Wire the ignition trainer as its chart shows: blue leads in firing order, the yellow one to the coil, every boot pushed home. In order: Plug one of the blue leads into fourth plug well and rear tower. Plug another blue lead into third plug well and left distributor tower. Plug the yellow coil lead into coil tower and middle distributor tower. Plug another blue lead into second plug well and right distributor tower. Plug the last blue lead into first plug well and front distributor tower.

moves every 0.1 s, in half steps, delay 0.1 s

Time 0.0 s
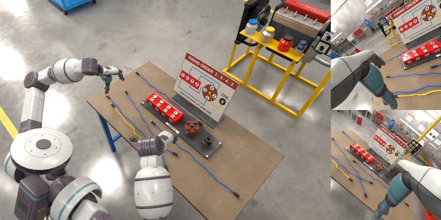C552 R502761390500600499559501581119t521486652i530630654m506630655e493751262 L425770512500600500442500419119t522514652i530370654m506370654e305764511

hold
R500496500 L500496500
R498488499e498490499 L498488499e512510504
R499478497e497478496 L499476497e518510505
R499466497e496464495 L499466497e521502504
R498458499e494454495 L500456500e520490501
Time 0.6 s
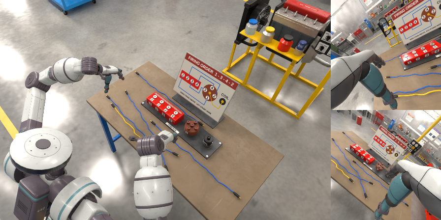C552 R502759389500600499559501581119t521486652i530630654m506630655e492749262 L424767512500600500441500419119t522514652i530370654m506370654e307765511

R498450499e491446495 L500450500e522486500
R500450500e491446495 L500450500502500501500e519480498
R500454500e491450495 L501454498e514478498
R500462500e494458495 L500462500e508478497
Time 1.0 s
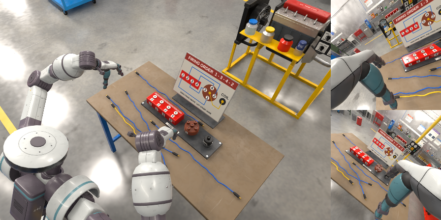C552 R502749389500600499559501581119t521486652i530630654m506630655e490738262 L424757512500600500441500419119t522514652i530370654m506370654e311762511

R500464500e496460495 L500464500500500500500e508478497
R502462501501500498500e496460495 L500462500e506474496
R500462500e496458495 L500462500e508474497
R500458500e494454495 L500458500e509472496
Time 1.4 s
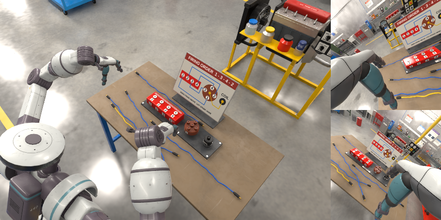C552 R502741389500600499559501581119t521486652i530630654m506630655e489730261 L424750512501600500441500419119t521514652i530370654m506370654e313757511

R500458500e493452496 L500456500e508470497
R500462500e495456497 L500462500e506472496
R500460500e495456497 L500460500e508472497
R500460500e496458495 L500462500e506472496
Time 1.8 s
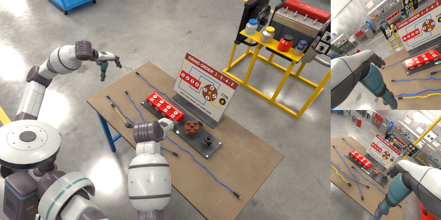C552 R502733389500600499559500581119t521486652i530630654m506630655e488720261 L424741512500600500441500419119t521514652i530370654m506370654e314751510

R500458500e496456495 L500458500e506470496
R500458500e496454495 L500458500e506468496
R500452500e493448496 L500452500e509466496
R500456500e494450495 L500456500e507466495
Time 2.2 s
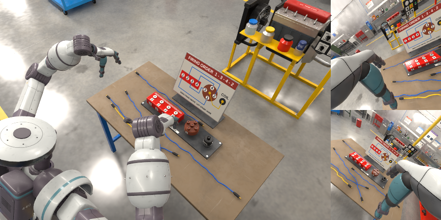C552 R502725389500600500559500581119t521486652i530630654m506630655e487711260 L424733512500600500441500419119t521514652i530370654m506370654e316745509

R500454500e494448495 L500454500e507466495
R500452500e492446494 L500452500e507464495
R500452500e492446494 L500452500e507464495
R498456499e492450494 L500458500e505466494
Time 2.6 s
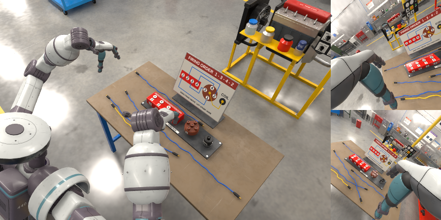C552 R502715389500600500559500581119t521486652i530630654m506630655e485700260 L424723512501600500441501419119t522514652i530370654m506370654e317738508

R500460500e494452495 L500460500e505468494
R500462500e494452495 L500462500e506472492
R502462501e494448495 L502462501e507472490
R502466501e493446492 L502468501e505474489
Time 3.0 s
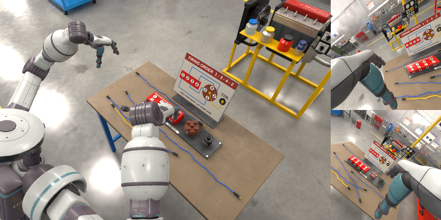C552 R502707389500600499559500581119t521486652i530630654m506630655e484690259 L424715512500600500441500419119t522514652i530370654m506370654e319732507

R501476503e495454493 L502478501e505484491
R501490503e499472497 L501492503e508500493
R503502504499500502500 L503504504e513512497
L503504504
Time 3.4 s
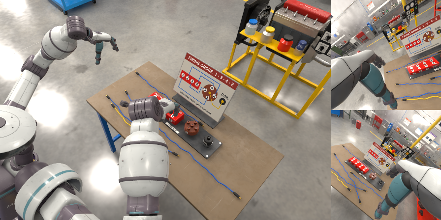C552 R502702389500600499559500581119t521486652i530630654m506630655e483681258 L424711512500600500441500419119t522514652i530370654m506370654e320729505

hold
L499494497500500500500
L497494496
hold
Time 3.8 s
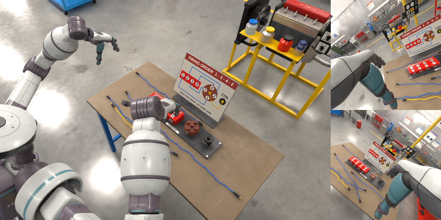C552 R502703390499600499559501581119t521486652i530630654m506630655e483681258 L425712513500600500441500419119t522514652i530370654m506370654e321730505

B503496492
B509489477
B516479459
B521472446
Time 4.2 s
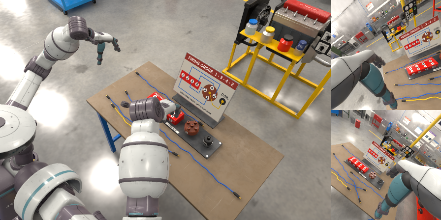C552 R503702386500600499561501580119t521486652i530630654m506630655e483681255 L429711511501600500440500420119t521514652i530370654m506370654e327730506

B523469441
B521471444
B517477456
B510486474
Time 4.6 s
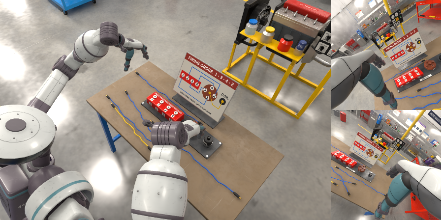C552 R526704361499600499572501569119t521486652i530630654m506630655e483681235 L471712495500600500428499431119t522514652i530370654m506370654e366730506

hold
hold
hold
hold
